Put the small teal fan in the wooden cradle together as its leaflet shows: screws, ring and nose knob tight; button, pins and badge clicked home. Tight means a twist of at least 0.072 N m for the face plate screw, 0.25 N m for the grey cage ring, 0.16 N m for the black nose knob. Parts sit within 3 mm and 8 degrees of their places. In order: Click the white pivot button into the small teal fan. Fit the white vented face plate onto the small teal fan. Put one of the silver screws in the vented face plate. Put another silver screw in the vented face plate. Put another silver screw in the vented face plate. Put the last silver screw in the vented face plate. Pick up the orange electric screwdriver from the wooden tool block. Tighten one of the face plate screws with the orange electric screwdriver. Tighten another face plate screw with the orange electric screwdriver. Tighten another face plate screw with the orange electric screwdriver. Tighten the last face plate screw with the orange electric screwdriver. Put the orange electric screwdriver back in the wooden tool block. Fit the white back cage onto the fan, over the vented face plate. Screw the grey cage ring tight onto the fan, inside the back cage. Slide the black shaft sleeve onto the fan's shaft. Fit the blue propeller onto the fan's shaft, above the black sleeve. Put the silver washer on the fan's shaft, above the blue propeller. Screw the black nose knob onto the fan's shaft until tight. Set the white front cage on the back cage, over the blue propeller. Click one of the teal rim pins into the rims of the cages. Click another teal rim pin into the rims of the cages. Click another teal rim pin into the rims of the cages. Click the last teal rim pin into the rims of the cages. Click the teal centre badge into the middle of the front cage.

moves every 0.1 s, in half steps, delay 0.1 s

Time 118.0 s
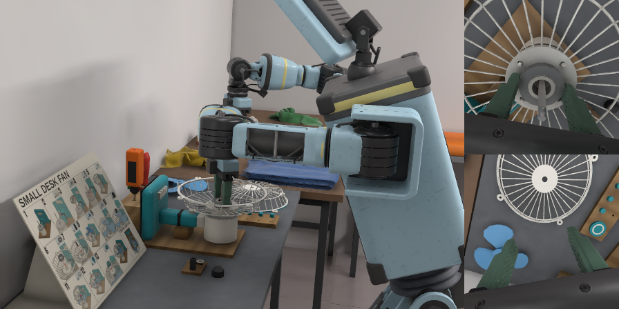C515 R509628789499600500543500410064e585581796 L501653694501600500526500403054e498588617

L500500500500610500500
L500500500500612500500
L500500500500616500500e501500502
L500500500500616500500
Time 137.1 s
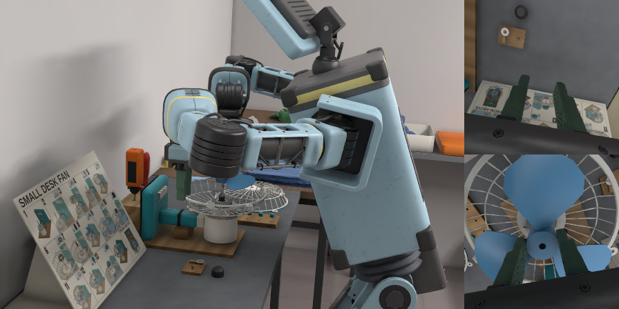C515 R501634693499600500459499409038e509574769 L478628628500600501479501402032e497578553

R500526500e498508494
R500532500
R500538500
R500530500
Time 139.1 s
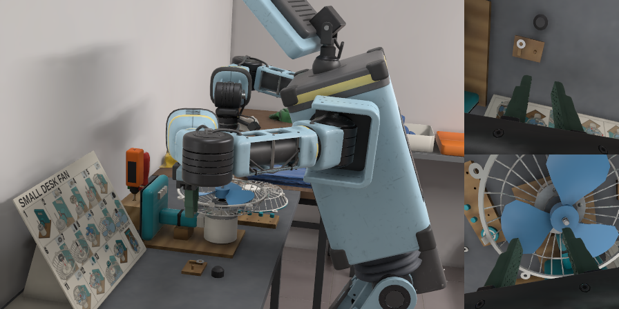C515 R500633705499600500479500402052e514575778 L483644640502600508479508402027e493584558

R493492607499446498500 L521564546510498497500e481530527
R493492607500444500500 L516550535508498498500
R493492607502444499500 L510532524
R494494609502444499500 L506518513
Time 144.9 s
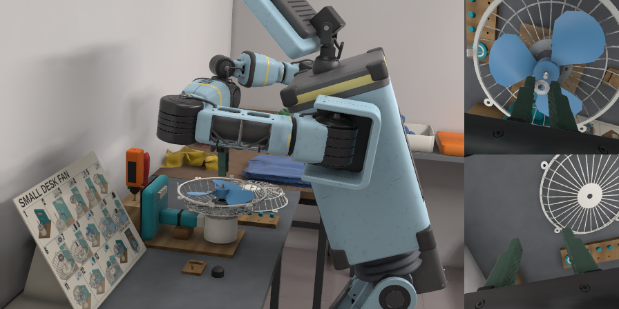C515 R495627796499600501598501480052e570581815 L501632694504599514480514403018e475578613

hold
L499522498
L499542498
L499540498
L500526500
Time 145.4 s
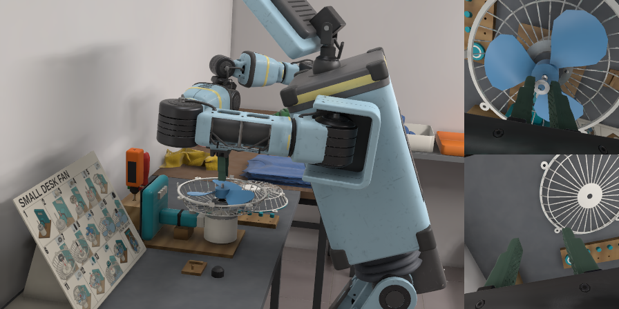C515 R495627796499600501598501480052e570581815 L501637694504599514480514403018e475581613

L500518500
L502514499
L500508500500498500500
hold
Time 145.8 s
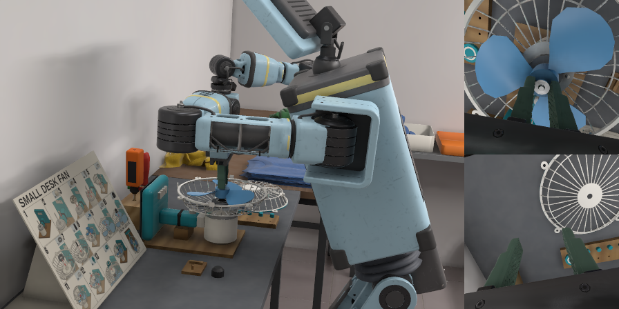C515 R495627796499600501598501480052e570581815 L501641694504599514480514403018e475584613

hold
L500500500
L500500500500500500528
hold
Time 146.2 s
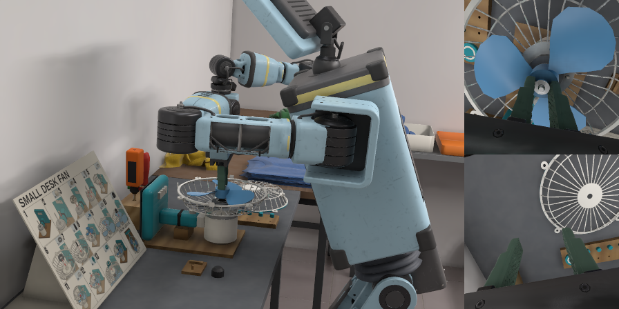C515 R495627796499600501598501480052e570581815 L501641694504599514480514403018e475584613

hold
hold
L500498500
L499480496
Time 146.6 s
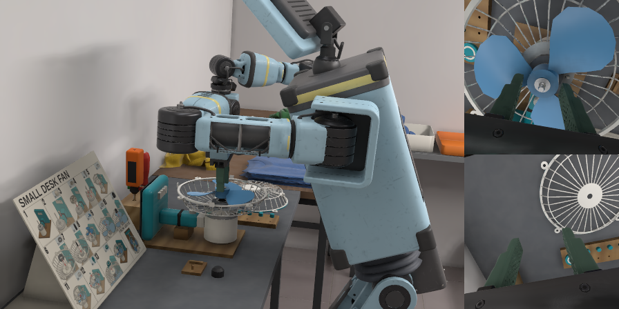C515 R495627796499600501598501480052e570581815 L501641694504599514480514403046e475584613

L498462492500496500500
L488462483498470501500e501468483
L478474471496442501500e502468474
L473488463496422499500e502478468
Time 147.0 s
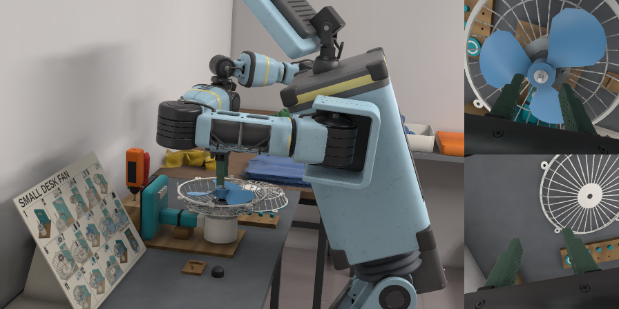C515 R495627797499600501598501480052e570581815 L500635692503599514489514402046e475580611

L470498459497412499500e503486465
L469504457497410497500e503492463
L469504457495410497500
L471506455495410497500
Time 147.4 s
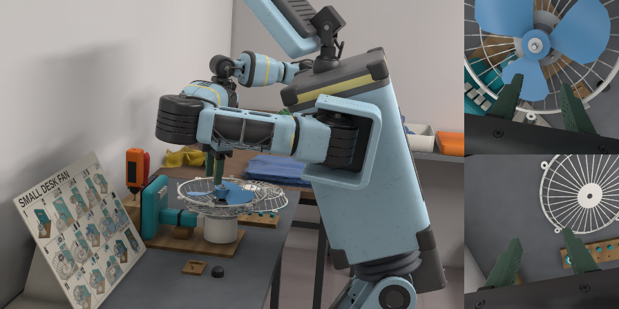C515 R495627796499600501598501480052e570581815 L494634684496599510549511414046e476576603

L471504457497410499500
L471504457497410497500e505494469
L471504457498410494500e507494468
L471504457499408496500e507498468
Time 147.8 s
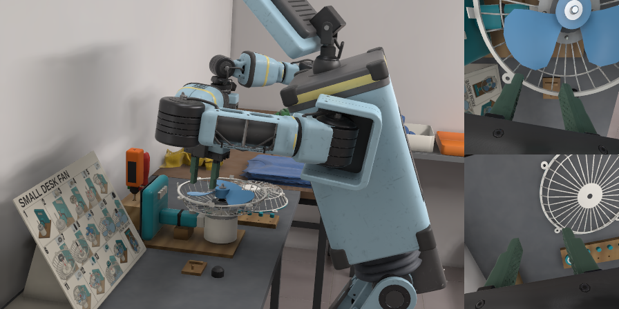C515 R495627796499600501598501480052e570581815 L487635674494600503593507464046e477576596

L472506459499410496500e507502468
L474514458501412496500e508508466
L474520460501412497500e509510463
L475536462501416497500e508518466
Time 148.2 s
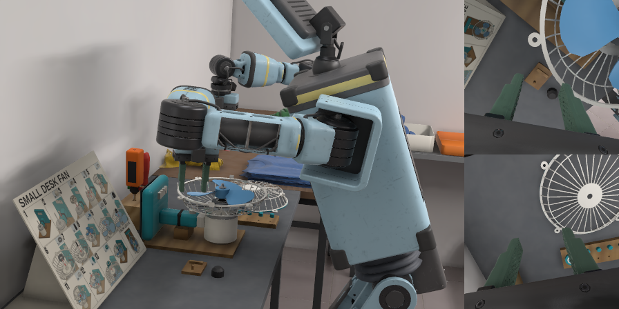C515 R495627797499600501598501480052e570581815 L481637665496600499595504530046e478576588

L476550466501424497500e507526468
L479560467503426497500e508532472
L477558470504428499500
L480552471502436499500
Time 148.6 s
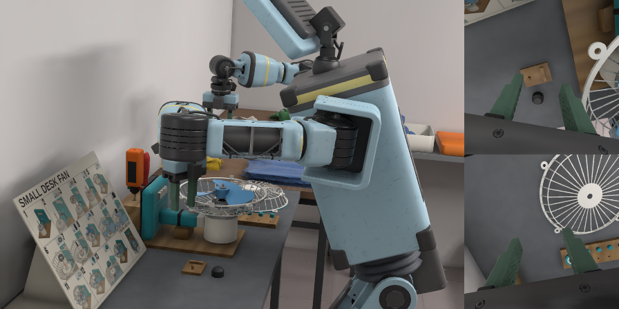C515 R495627797499600501598501480052e570581815 L476647657499600499561501579046e480581581

L483546474502446499500
L488534483502462499500
L492520490502478499500
L497508497500488500500
